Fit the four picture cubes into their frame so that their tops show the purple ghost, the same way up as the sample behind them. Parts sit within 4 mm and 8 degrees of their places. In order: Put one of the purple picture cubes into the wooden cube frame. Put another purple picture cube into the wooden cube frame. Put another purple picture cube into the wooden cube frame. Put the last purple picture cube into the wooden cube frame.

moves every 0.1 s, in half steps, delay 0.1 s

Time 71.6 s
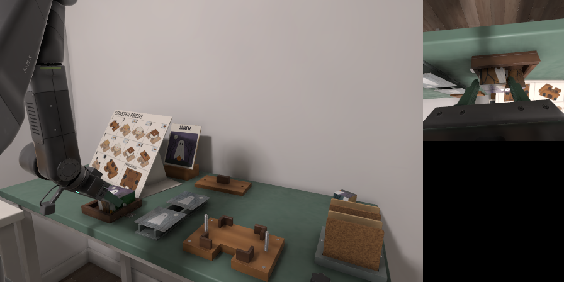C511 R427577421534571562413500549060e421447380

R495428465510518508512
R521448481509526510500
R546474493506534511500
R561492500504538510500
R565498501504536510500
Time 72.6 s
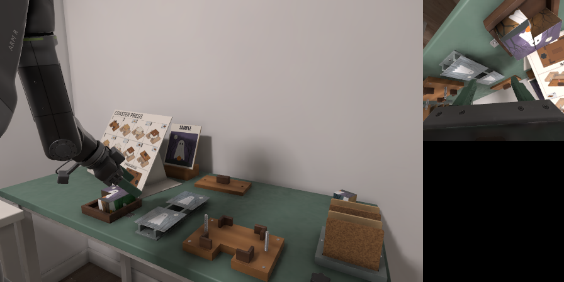C511 R449565416552573545454479586072e425435364

R563502500509536510500
R565502501509536510500
R563502500509536510500
R561502500511536511500
R561502500511536509500
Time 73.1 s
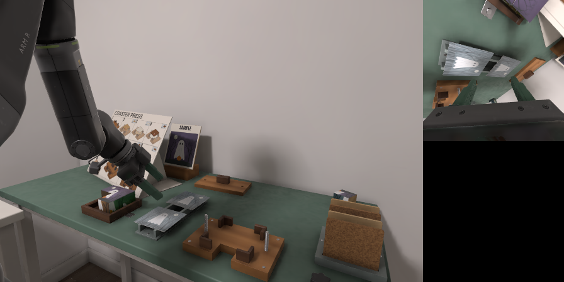C511 R466566416557576532488469594072e431437366

R563502500511534509500
R562502502513534510500
R560502501513534510500
R560502501513534510500
R560502501515534511500
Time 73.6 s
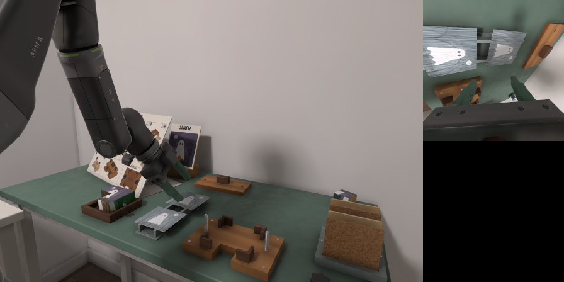C511 R483567417558578522522459588072e439439367

R560502501516534509500
R560500501516534509500
R560500501516532509500
R560502501516532509500
R556502502517530507500
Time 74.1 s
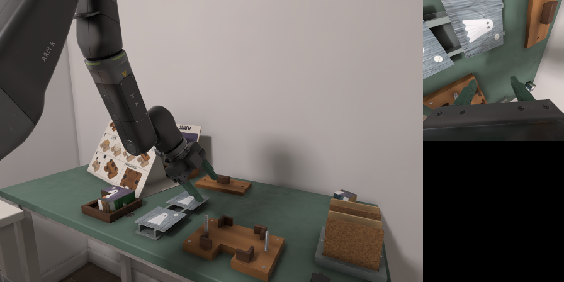C511 R500568418557581516551451570072e447441368

R534500501511520505500
R512498498
hold
hold
hold
hold
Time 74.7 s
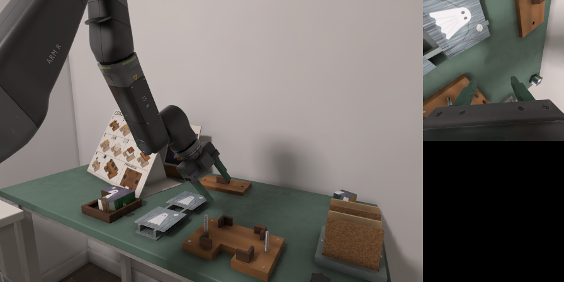C511 R506568418556582514561448560072e451443369

hold
R497500497
hold
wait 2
R525500502509514504500
R550500504517526507500
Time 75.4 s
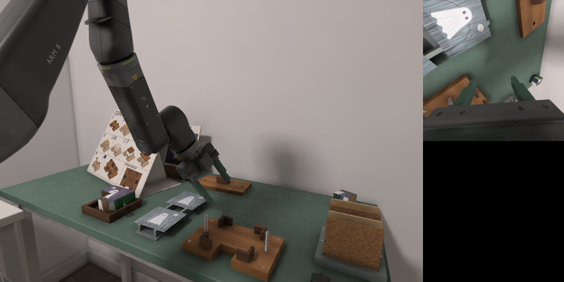C511 R506568418556582514562448559072e451443369

R564502503520532509500
R562502502520532509500
R561502504520532509500
R561500504520530509500
R563500505521530507500
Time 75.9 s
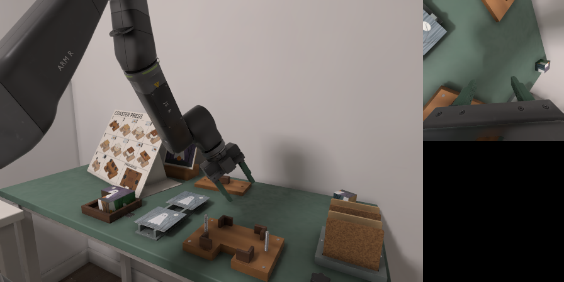C511 R523569420553584513579446528072e459447369

R563502505523530507500
R563502505523530507500
R563500505524530506500
R562500507524528506500
R563500505524528506500
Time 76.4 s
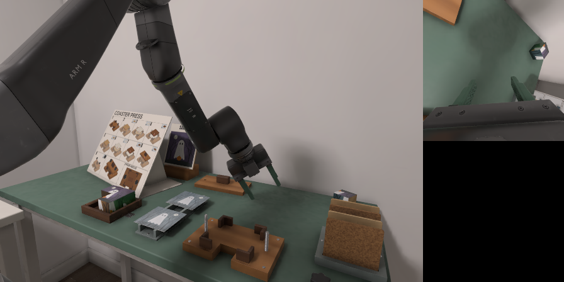C511 R540570422551584517586449493072e467452370

R563500505524528506500
R565500506526528506500
R564500507526528506500
R566500508526528505500
R567500506526526505500
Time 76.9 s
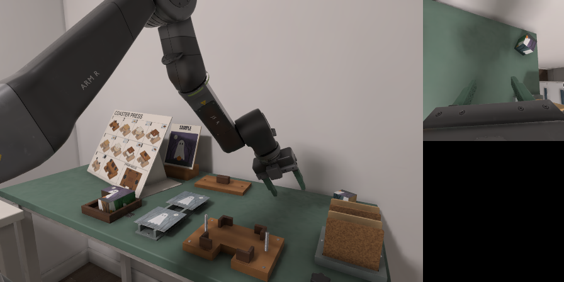C511 R558571424551583523583460460072e476458370

R567500506528526505500
R567498506529526503500
R566498508529526503500
R567498506529524503500
R566500508529524503500
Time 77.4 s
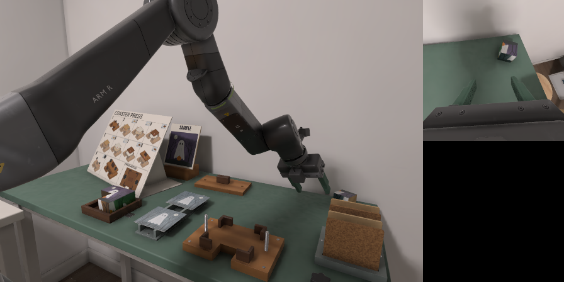C511 R577572426553578531571479433072e485466369

R566498508527522503500
R560498506525520502500
R549496503523516501500
R536496502517512501500
R518498503509506499500
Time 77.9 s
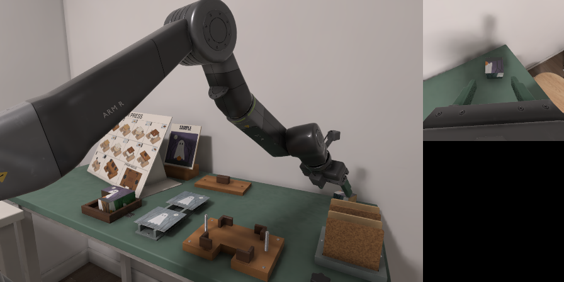C511 R593572428558572539557498418072e493475369

hold
hold
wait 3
R496496498
hold
hold
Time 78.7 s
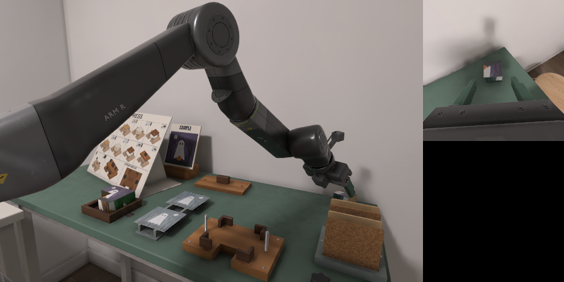C511 R595572428559571540556500417072e494476369

hold
R514518513500502500500
R529538523500504500500
R531542524
R525528517
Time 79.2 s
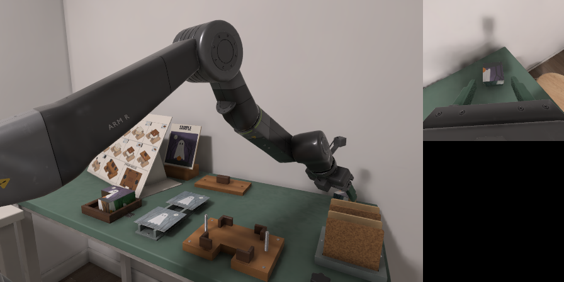C511 R599577431559571538555500416072e497483371

R517518511
R511516509
R508512508
R507508505
R505504504
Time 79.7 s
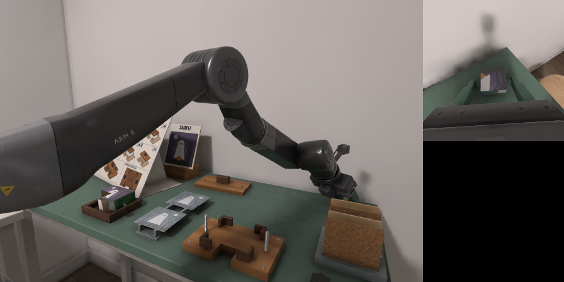C511 R603583434559571538555500416072e500492373

R504504502
hold
hold
R497496501500502500460
R497496501500502500460
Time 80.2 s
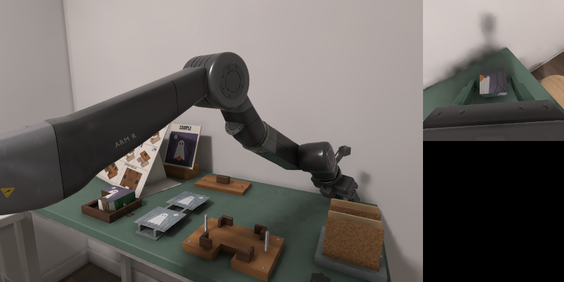C511 R604584435559571538554500416072e500495374

R498498499500500500460
hold
R498498499501500498460
R496498500501500498490
R496498500500500500490
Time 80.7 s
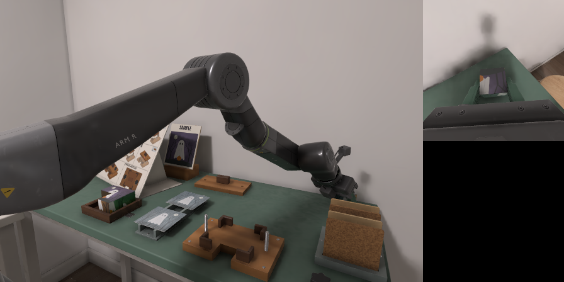C511 R604584435560571538554500416047e500495374

R498498499500500500490
hold
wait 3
R484478496497494503500
R468460493493488506500
R450458490489480506500
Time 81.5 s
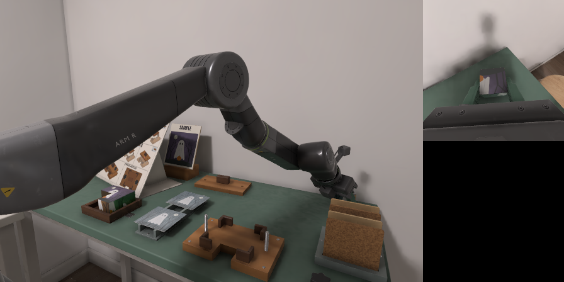C511 R603583435558572538555500417047e500493373

R436478488486474507500
R429490488487470510500
R427496487489466511500
R427498487490466509500
R427498487492466508500
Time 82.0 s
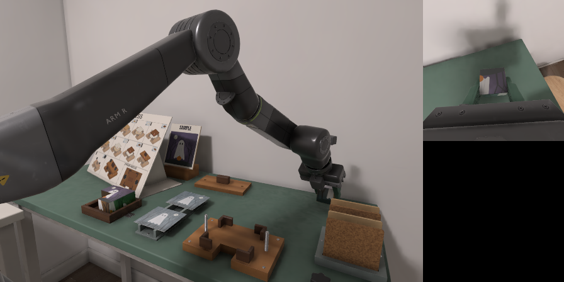C511 R587577432543579543574496433047e495478370

R427498489497464507500
R427498487500464506500
R426496486502464505500
R426496486507464505500
R426496486510464502500
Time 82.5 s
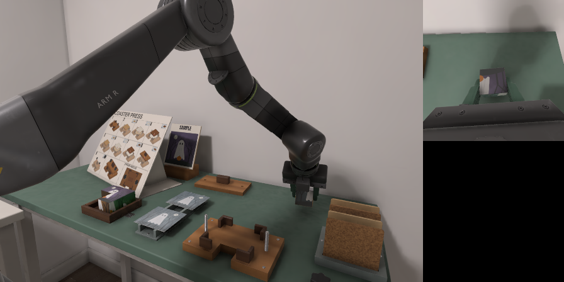C511 R568577428524582551592499460047e491468364

R425496488511466500500
R425498488513468499500
R429500488515468500500
R439508490515474500500
R451514492514480497500
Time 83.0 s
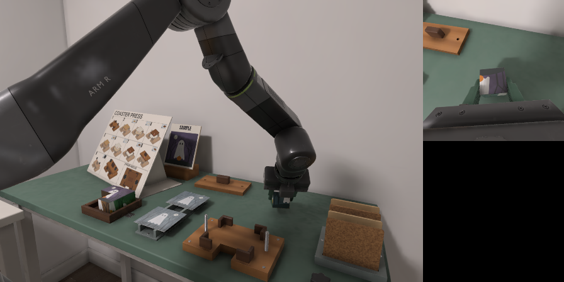C511 R549577425505576565600501490047e490461358

R466520492510488498500
R481522494504494500500
R488520497503496499500
R492516499
R496510498
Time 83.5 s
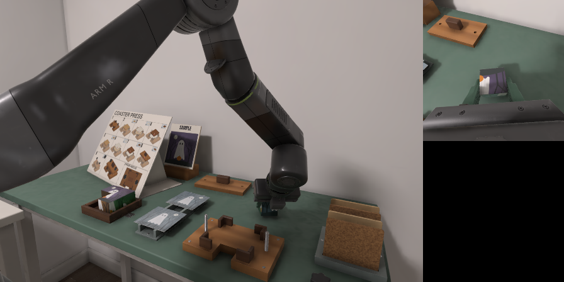C511 R541582424499571570600500501047e493463357

R498504499500500500525
hold
hold
hold
hold
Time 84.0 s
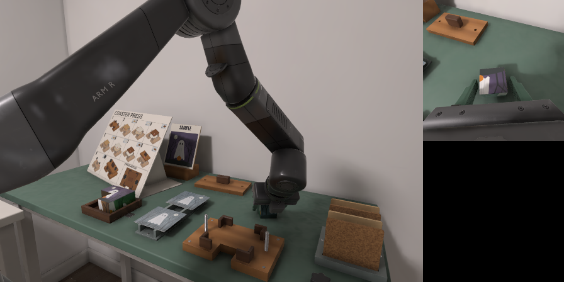C511 R541584424499571571600500501073e494464357

hold
R497474477499500502500
R495452455497502503500
R493448454490508509500
R492462468481514514500
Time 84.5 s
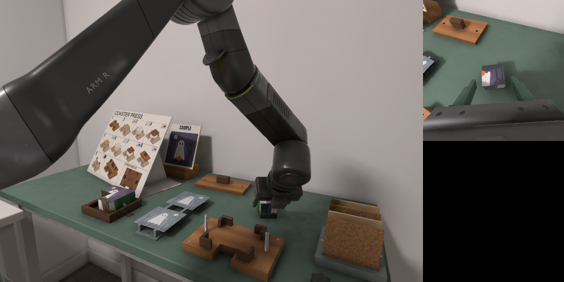C511 R541578417499572569600502500072e492460354

R488478486477518519500
R487488499475520518500
R490494504474524515500
R490494504473526513500
R490494504475528509500
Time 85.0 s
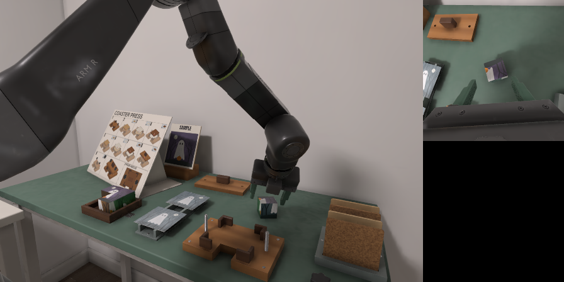C511 R538573415498585552597515479072e484453355

R490494504475528507500
R490494502477530503500
R492492503478532501500
R491492505479534498500
R492492503481534494500
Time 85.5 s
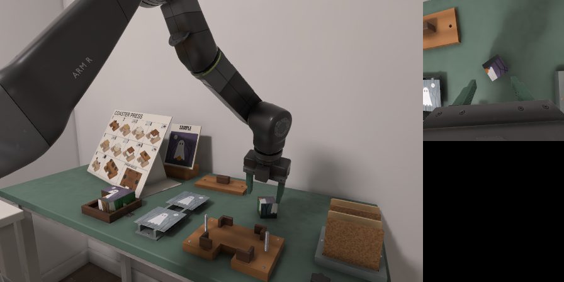C511 R536572416506595532586512450072e477451361

R492492503483534493500
R494492504486534492500
R493492506488534488500
R494490504490534487500
R494490504494536484500
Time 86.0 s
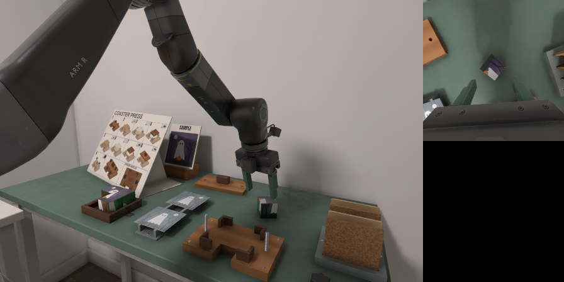C511 R535570418521597514566497425072e470451367

R494490504494536482500
R493490506499534482500
R493488506501532481500
R493488506504532480500
R495488507507532477500
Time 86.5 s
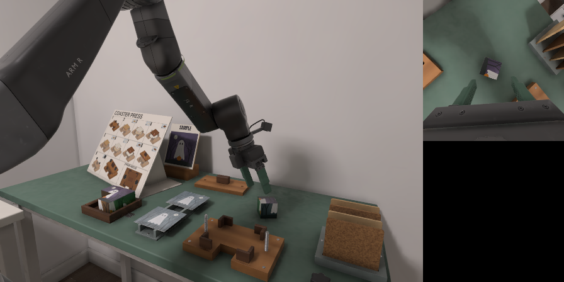C511 R533567419539592502538486409072e464450371

R494490508511530479500
R494490508513530479500
R494488508517528479500
R494488508519524482500
R496490505515518485500
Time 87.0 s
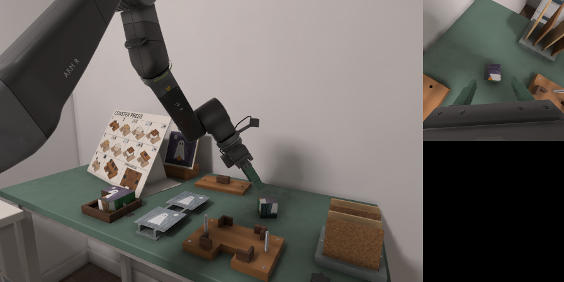C511 R532565422556583500510493401072e460451373

R497494503512512488500
R497496501507506494500
hold
hold
hold
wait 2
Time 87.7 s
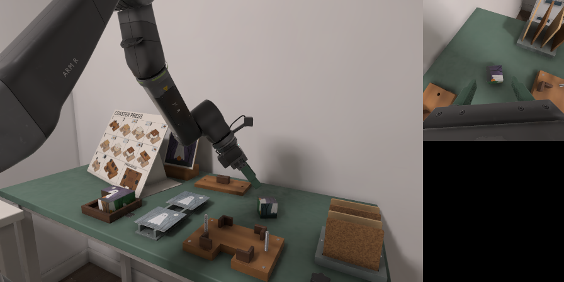C511 R532564423561579501502500400072e459450373

R501498498
hold
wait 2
R519524497
R536546496503502499500
R538550497
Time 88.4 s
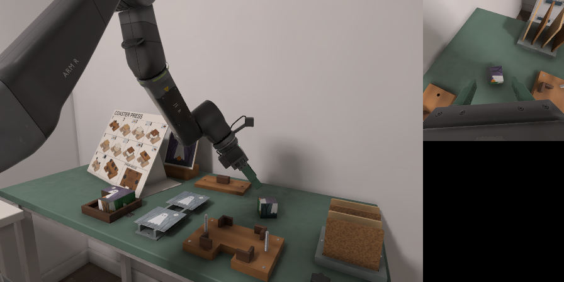C511 R533565423562579501502500400072e461452374

R528536496
R520524498
R516520498
R512514498
R509510499
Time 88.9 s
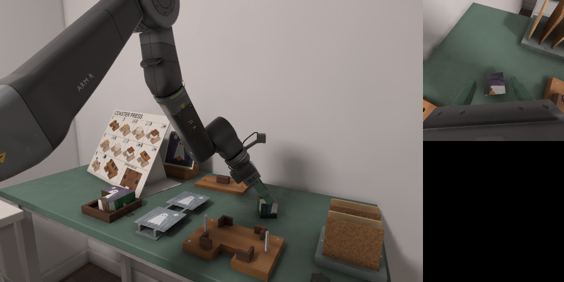C511 R541575423562579501501501400072e468459377

R504508500
R503506499
hold
R501498498
R498498499500500500460
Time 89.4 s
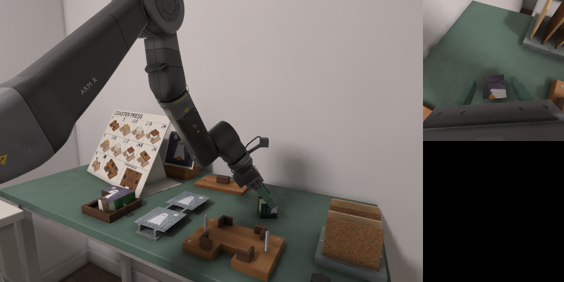C511 R543578423562579501501501400072e470461378

R498498499500500500460
R498498499500500500460
hold
R499498497500500500460
R499498497500500500460
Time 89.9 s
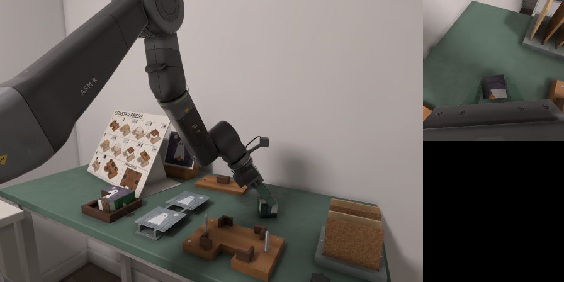C511 R543578423562579501501501400047e470461378

R498498499500500500490
R498498499500500500490
R498498499500500500490
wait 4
R487474499497496501500
R474448500495490502500
R452438500491482507500
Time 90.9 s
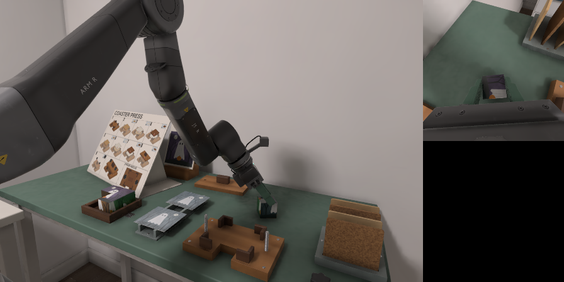C511 R542576423561579501502500400047e469460377

R435444501485476509500
R430458501483470510500
R432474502482468512500
R436486502482470512500
R439490500484470513500
